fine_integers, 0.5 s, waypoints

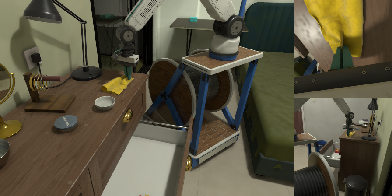R 130 -659 450, 0 0 -100, -86 -51 0, 4. Camera 1008 -1122 912, -71 47 -52, 56 83 0
13044,-65891,44956,-27291,15478,-28,433

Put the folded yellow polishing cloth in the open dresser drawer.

13192,-66134,47092,-27305,15475,-9,656
